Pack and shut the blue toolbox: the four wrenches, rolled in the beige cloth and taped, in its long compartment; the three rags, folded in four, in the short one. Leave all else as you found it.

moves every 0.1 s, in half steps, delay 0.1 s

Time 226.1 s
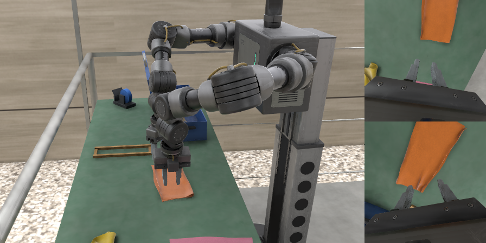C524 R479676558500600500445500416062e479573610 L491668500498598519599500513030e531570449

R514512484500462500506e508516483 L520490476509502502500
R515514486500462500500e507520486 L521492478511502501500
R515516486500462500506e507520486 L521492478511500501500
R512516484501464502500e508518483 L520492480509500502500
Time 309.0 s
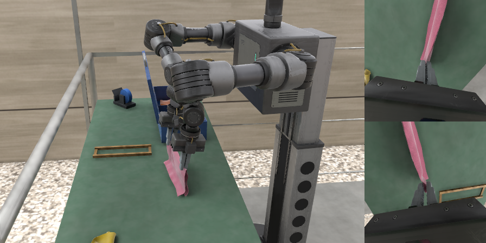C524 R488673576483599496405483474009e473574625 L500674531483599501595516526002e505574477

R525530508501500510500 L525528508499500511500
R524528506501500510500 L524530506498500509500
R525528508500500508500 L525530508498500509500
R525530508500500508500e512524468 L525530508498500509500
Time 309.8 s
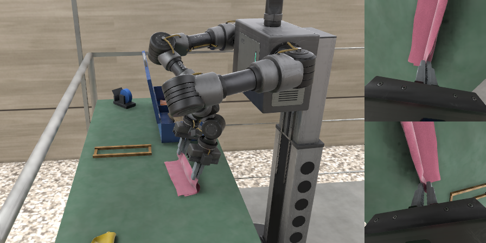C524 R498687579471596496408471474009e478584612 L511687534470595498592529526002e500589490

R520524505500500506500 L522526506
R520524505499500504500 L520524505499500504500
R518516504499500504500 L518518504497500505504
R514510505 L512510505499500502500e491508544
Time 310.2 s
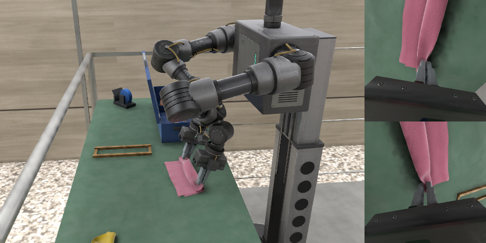C524 R503692580467594496409467475009e482591606 L515692535467594498591533526002e497597499

R507504504500500500505 L507502504500500500509e495494526
R504500501 L504500501
R504500501500500500506 L504500499500500500507
L504500499
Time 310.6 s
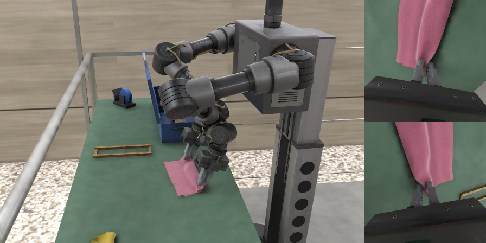C524 R504693581466594496409466475019e483592605 L517693536466594497591533525018e496597506

R504500501 L506500500500500500503
R509498502 L509498504e495496526
R514496505502500499504 L512496505499500498500e493488537
R518494506501500498500 L518492506499500496500
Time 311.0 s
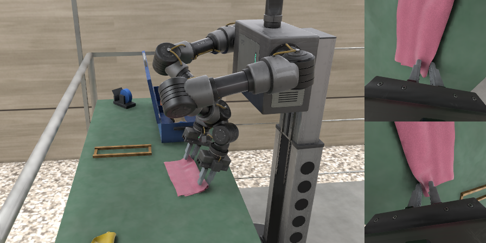C524 R506693581466594496409466475023e483593604 L518693536466594498591533525021e495597509

R522490506501500496500 L522490506501500496503
R520484505500500494500 L520486505500500494500
R513480503502500491504 L515482502500500492500
R502474499503500487500 L504474499501500487500
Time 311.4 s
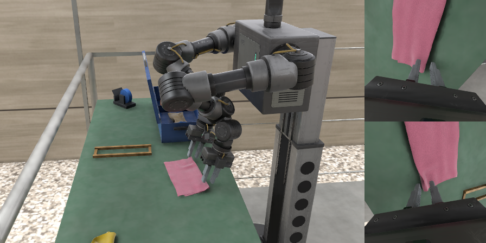C524 R510690582470595496408470474027e484591603 L522690537470595498592530526024e494595516

R491466496501500481500 L491464496501500481505
R482460494503500479500 L480460493503500479500
R475460492502500477504 L473460493505500478500
R468472490501500481500 L469470492503500481500
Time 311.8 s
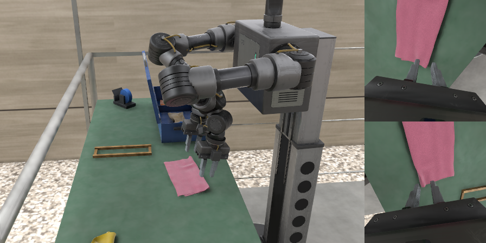C524 R508682582483599498405483474031e478585612 L520683536483599498595517526029e496585500

R464484489500500485500 L463482491502500485500
R451492486501500487500 L451492488503500487500
R440496485501500489500e488488534 L440496485501500489505e516492467
R436498484502500491500e492488525 L433498483502500491500e515482471
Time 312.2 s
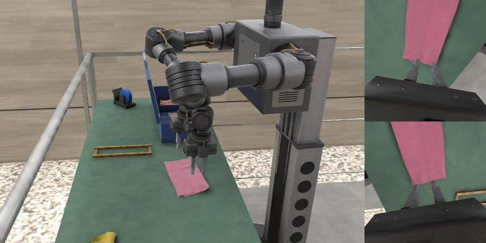C524 R498679579494600499404494474031e474581623 L511679533495600500596505526029e502578484

R436498486500500494504e494492518 L436498484502500493500e511484480
R447498487500500494500 L447496487501500496497
R460498490 L462498489501500496500
R478498494499500498500 L478498494
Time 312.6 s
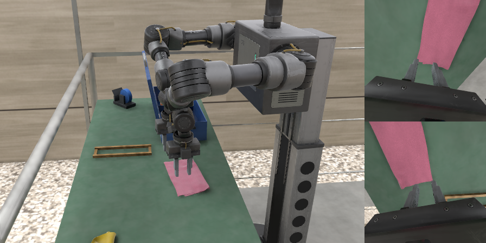C524 R486679576500600500404500474035e473579627 L499679530500600501597500526034e504575480

R493498498500500500497
hold
hold
hold
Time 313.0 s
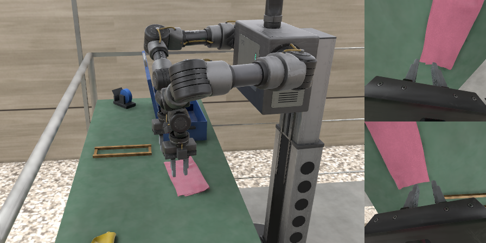C524 R484678575500600500404500474032e472579627 L497679530500600501597499526032e504575479

hold
R503502497500494500500 L497496490498500501500
R507502494500486500505 L496490478499502502500
R510502491500478500500 L495484466499502502500
R511502489500472500507 L495480458497504503500
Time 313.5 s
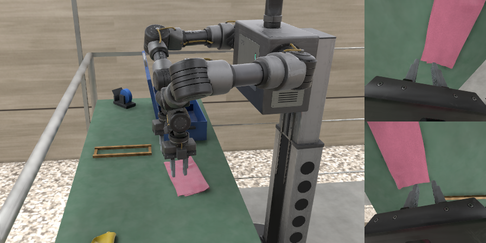C524 R485679575500600500405500469034e473579626 L496678528500600500597500525032e505574478

R511502487500468500500 L494478454497504503500
R513502486500466500504 L491476451495504503500
R515504486500464500500 L489476445495504503500
R515504486500464500504 L489476443495504503500
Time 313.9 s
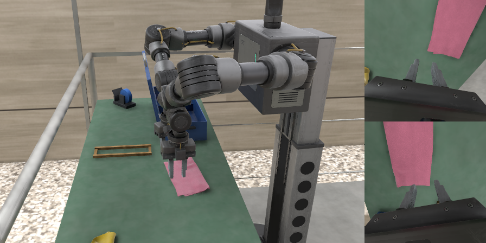C524 R487679572500600500415500448045e474579623 L495673518497600498597503523032e510569471

R515504486500464500500 L491476442495504503500
R515504486500464500503e507490480 L489476443495504505500
R515504486500464500500 L487478443495502505500
R517504485500466500503 L486478446495502503505
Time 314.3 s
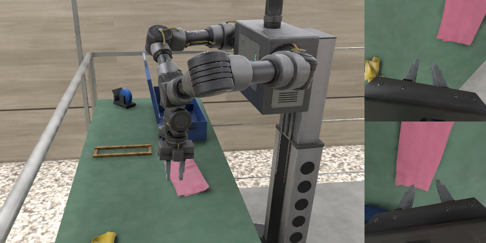C524 R490680569500600500432500427052e475578618 L492668505494600495598507520032e517565463

R517506485500466500500 L483478443495502503500
R514506484500464500503 L480478439493502504503
R518506481500462500500 L479476435493502504500
R518508481498462501503 L476476434493502506500
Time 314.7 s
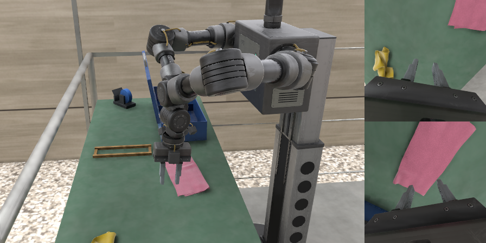C524 R494682565500600500454500411058e478577613 L488663493491599491598511518037e524562457

R518510483498462501500 L474476432491502506500e530504473
R518510483500464500500e508518483 L474478432491502505504e527508476
R518510483500464500500e505530488 L474480434491502505500
R517510485500466500504e504534493 L473482437491502506505
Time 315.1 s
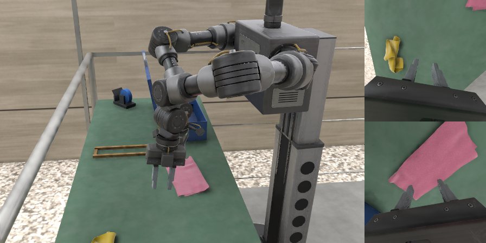C524 R498683561500600500481500402061e480579609 L483658478487598486598515515035e531562451

R515510488500468500500e507524486 L474482441491502506500
R513510488500472500500e507520488 L477486444491500505500
R511510489500476500500 L481490451493500504500
R510512491500480500500 L482494457493502504500
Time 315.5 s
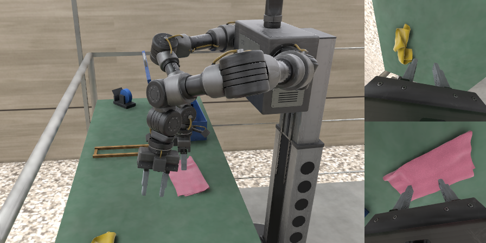C524 R501686558500600500505500400065e481585606 L477654465483597480597519513040e534561449

R507512494500486500500 L486496462493502504500
R505512497498488501500e501520502 L486498464493502504500
R505514497498488501500e501526502 L487498468493502504500
R506516498500490500500e503524497 L488498470493502504500
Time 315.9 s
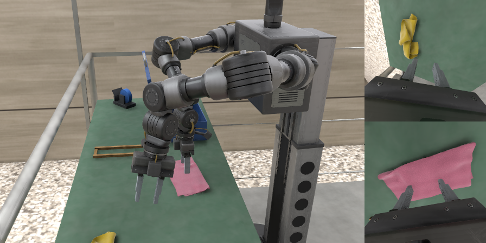C524 R503688557500600500518500402065e482587605 L474653456480595476597523511040e536561448

R504514499500492500500e503518497 L489498474492502502500e506516492
R503512497500492500500 L491498475494502502500
R501510498501494502500 L495500481496502501500
R504508499500496500500 L494500485497502503500
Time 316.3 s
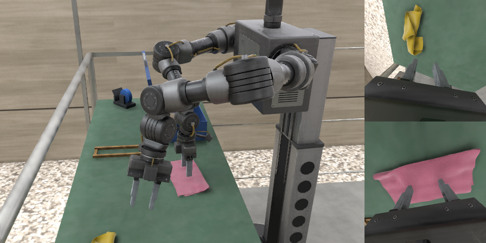C524 R503691556500600500525500403065e483591605 L472653450478593471597525508040e536564447

R502504501500498500500
L500500500498500501500
R500500500
hold
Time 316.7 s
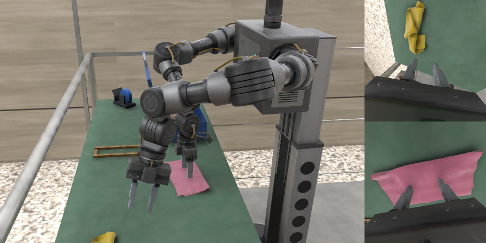C524 R504693556500600500526500404065e483592604 L471653448477593470596526507040e537564446

hold
R500504500
R501510502e500520506 L500498500
R501514502e500528508
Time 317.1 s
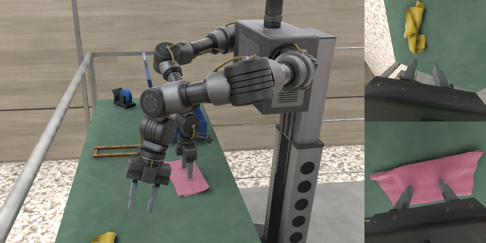C524 R504693556500600500526500404065e483592604 L471653448477593470596526507040e537564446

R500514500e502526506
R500512500
R500510500
hold
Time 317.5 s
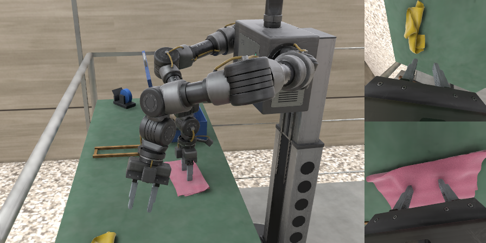C524 R504696556500600500526500404065e484597605 L471653448477593470596526507040e537564446

hold
R500504500500500500497
hold
hold
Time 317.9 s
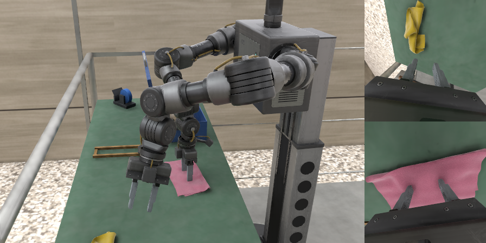C524 R504696556500600500526500404063e484598605 L471653448477593470596526507040e537564446

hold
R500504500500500500497
hold
R501504502500500500496 L500500500
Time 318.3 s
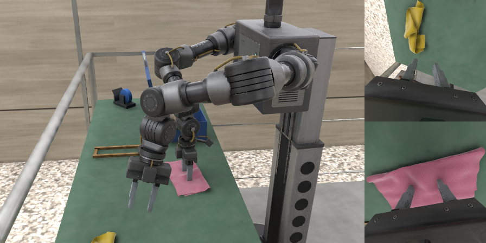C524 R504696556500600500526500404059e484598605 L471653448477593470596526507040e537564446

hold
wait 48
R500504500500500500493
hold
R501504502500500500493
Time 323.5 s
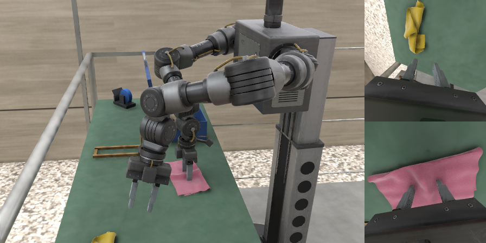C524 R504696556500600500526500404056e484598605 L471653448477593470596526507040e537564446

R501504502500500500497
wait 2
R501504502500500500496
R501504502500500500509
hold
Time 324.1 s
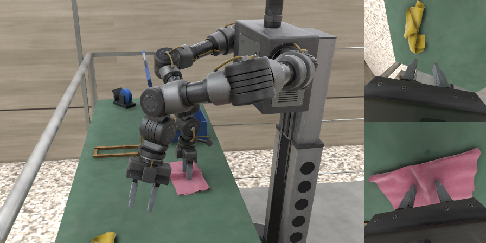C524 R504696556500600500526500404045e484598605 L471653448477593470596526507040e537564446

hold
R500504500499500498495
hold
R500504500500500500500
